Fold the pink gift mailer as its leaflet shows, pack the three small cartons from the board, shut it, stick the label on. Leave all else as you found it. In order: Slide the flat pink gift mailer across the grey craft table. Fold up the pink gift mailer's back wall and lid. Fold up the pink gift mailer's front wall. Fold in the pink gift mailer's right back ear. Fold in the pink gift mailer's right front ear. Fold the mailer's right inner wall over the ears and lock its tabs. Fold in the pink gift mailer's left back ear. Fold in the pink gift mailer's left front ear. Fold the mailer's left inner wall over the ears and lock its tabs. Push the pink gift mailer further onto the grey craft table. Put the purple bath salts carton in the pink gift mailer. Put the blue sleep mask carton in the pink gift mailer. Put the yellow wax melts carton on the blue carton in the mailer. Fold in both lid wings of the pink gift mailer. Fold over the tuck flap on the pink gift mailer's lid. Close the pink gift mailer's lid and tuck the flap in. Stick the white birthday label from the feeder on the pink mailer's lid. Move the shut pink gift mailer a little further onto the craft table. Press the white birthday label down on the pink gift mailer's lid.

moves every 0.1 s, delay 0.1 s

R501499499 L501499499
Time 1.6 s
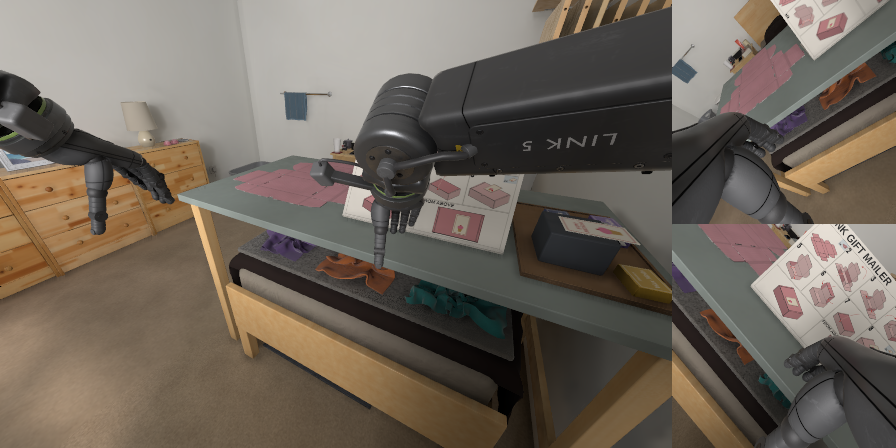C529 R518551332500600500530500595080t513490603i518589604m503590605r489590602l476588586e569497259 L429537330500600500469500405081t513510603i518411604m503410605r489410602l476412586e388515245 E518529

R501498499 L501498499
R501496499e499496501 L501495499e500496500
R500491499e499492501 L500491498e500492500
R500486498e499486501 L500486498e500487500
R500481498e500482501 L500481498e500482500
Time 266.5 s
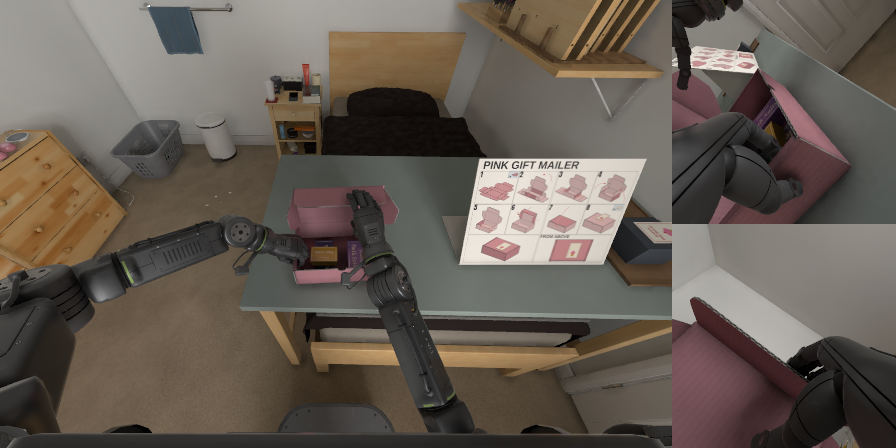C550 R509609353476543587488410541059t513504605i517575605m503576605r489575602l477574592e551627239 L473646341510598518401510498004t513471604i518454605m503454606r490453602l477452592e397583284 E500550

R502524513485500496500i500491500l500503499
R501517511489500497500 Lt504472486i498517491l500501500
Ri500497500m500493500
Ri501500500m500492500
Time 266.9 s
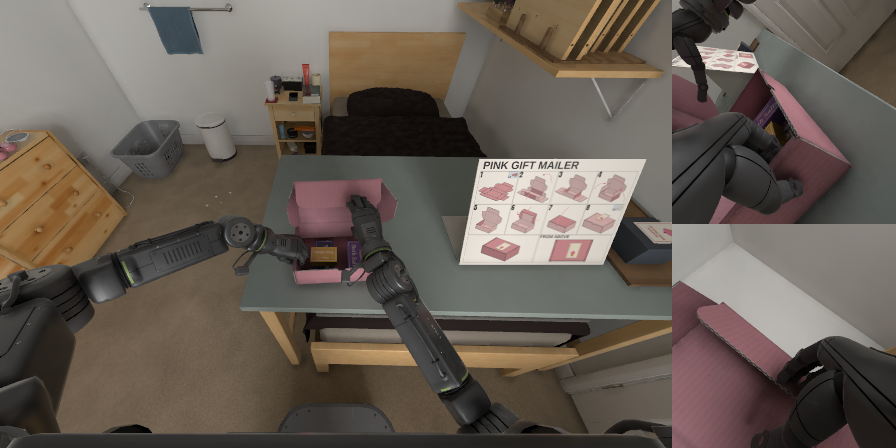C550 R509616356478556580485417554056t513504605i517567605m504578606r489575603l477575592e563626247 L473646340510598518401510498004t513471604i517455605m503454606r490453602l477453592e397583284 E500550

Ri500506500m499492499l500502499 Li499515493l501502499
R501501500i500507500
Ri500506500m499494499 Li498516492
R504499490498501499500m500495500 Lt501485495i495510496m501505498r500501500l500501500
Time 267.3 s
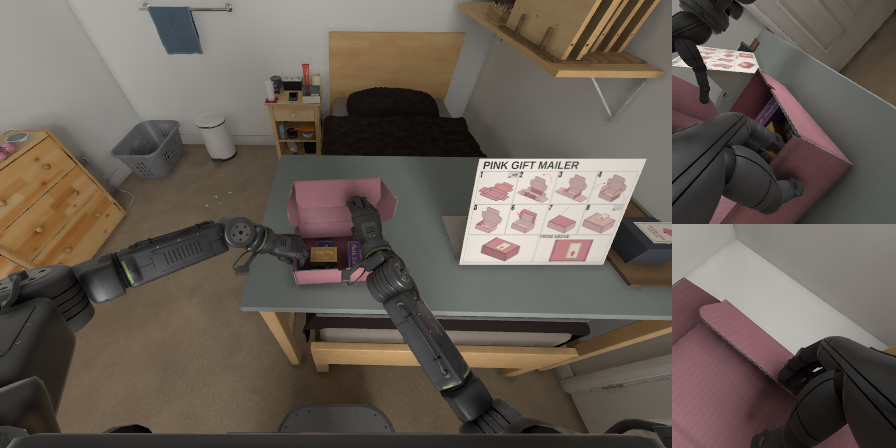C550 R509617356478557579485418555057t513504605i518572606m503574605r489575603l478574592e563626247 L473646340510598518401510498004t514471604i523455605m503455605r490454601l478453591e397583284 E500550

R510496471496501498500i500502500 Lt498500500i496500500m500499500r500499500l499499501
R523494462492502497500i500501500 Lt499501500i498499500m500499500r500499500l499498500
R540493466487503494500m500498500 Lt499501500i499498500m499498500r500498500l499498500
R552492479483503492500m500503500 Lt499501499i499498499m500498499r500497500l500497500
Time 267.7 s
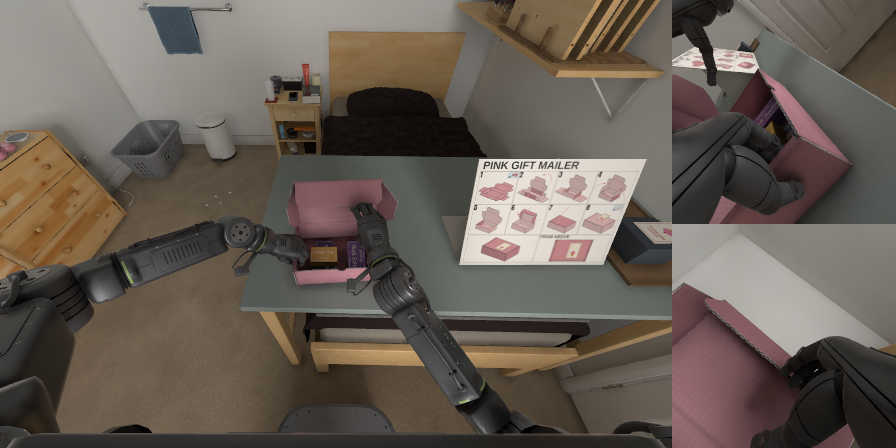C550 R516615347482563575483422561056t513504605i518574606m503570605r489575603l478574592e573624242 L473646340510598518401510498008t513473604i519452606m503453606r490452602l477452592e397583284 E500550

R558491493480501490500m500504500 Lt500502499i499498499m500497499r500497500l500497500
R559490504478499490500m500504500 L499488499500499500500t500508500i499491500m500492500r500491500l500493500
R559488513477496490500e572444540 L497468499500498499500t500512500i499486500m500487500r500488500l499488500
R558487518477494491500e566437539 L489456498499494498500t500516500i499482500m500482500r500485500l499486501
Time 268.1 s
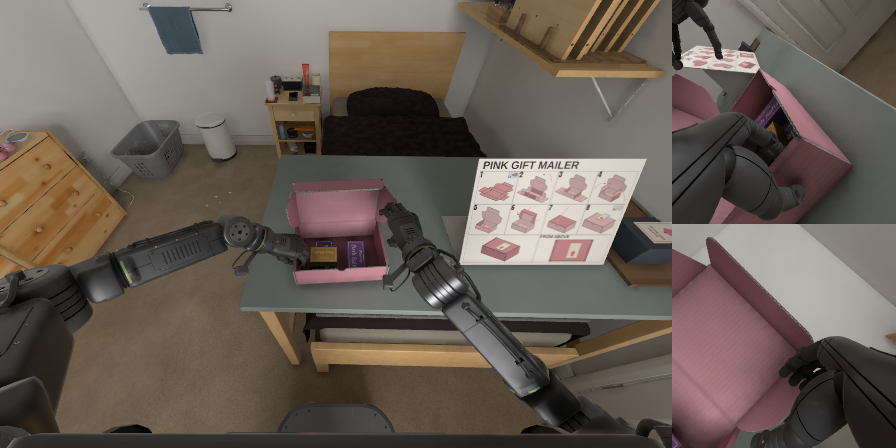C550 R532614346488578561477438575058t513504605i518574606m503574605r489575603l478574592e590616247 L473644340510598518401510497017t513477604i518447605m503447605r490446602l477447592e396583283 E500550

R558486521478493492500 L478457498498488496500t500517500i500482500m501481500r500483501l498480500
R553487524479491494500 L468468497496482495500i500486500m501486500r500487501l500485499
R544488529482488498500 L463477497495479494500i500492500r499491500
R530490532486484503500 L461483498495478493500l501497499
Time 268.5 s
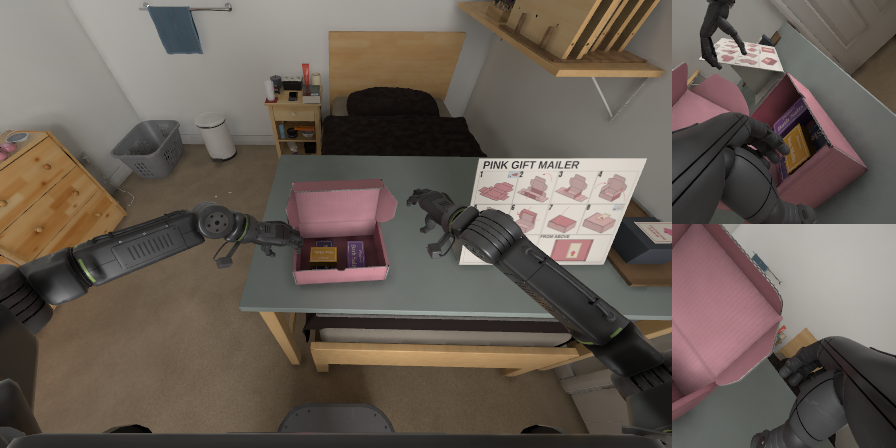C550 R552610354491593537463463585058t513504605i518574606m503574605r489575603l478574592e612592261 L464631340512598516403515480057t513495604i518426605m503426605r490427603l476425592e387575277 E500550

R516494534491482508500 L462485499495478493500
R505496535495481512500 L465484505496478491500r500499500l500499500
R498498535498481514500 L471481515496479490500e488486486
R495498536499481514500 L479478527497480488500e496492497
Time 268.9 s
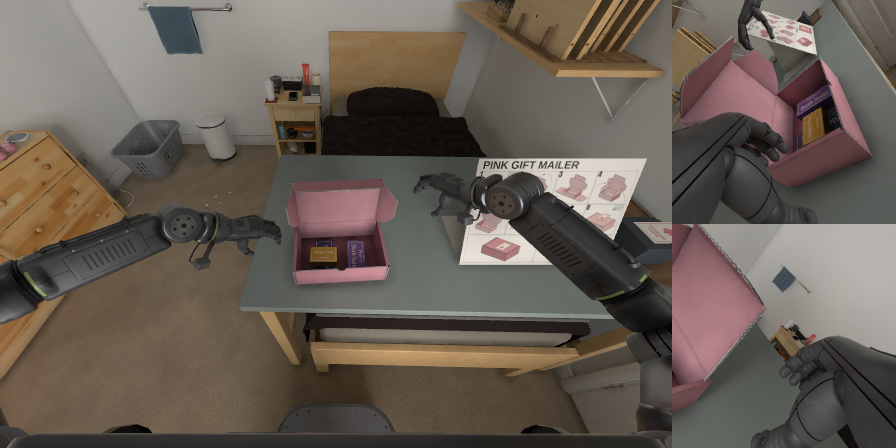C550 R555609364478594526451466580058t513504605i518574606m503574605r489575603l478574592e613586268 L454626340516598515412521458058t513496604i518425605m504426605r489425602l477423591e382572270 E500550

R494498536499481514500 L486475538498481486500
R494498529500484512500 L490473544498481485500
R495498517500489509500 L493471548499481484500
L494471548499481484500
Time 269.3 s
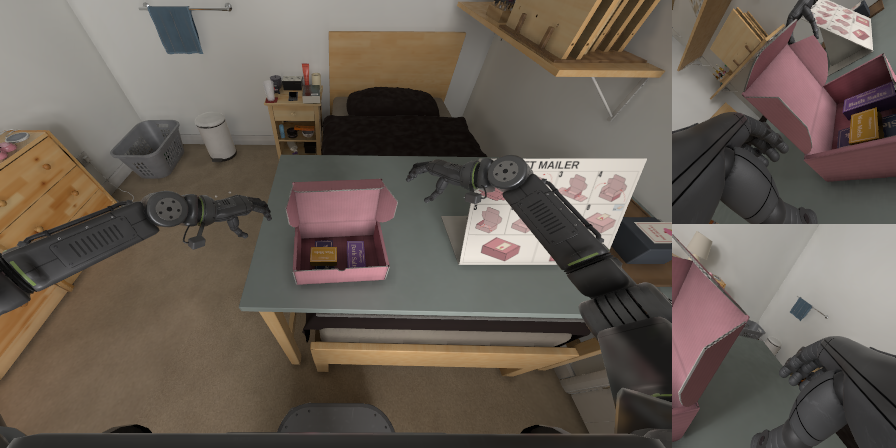C550 R553609375460590518441460570058t513504605i518574606m503574605r489575603l478574592e604587279 L449618353528595516427532440058t513497604i518425605m504426605r489425602l477423591e381570270 E500550

L495471548499482484500
R500499499501500500500 L495476540499485487500
L497485525
hold
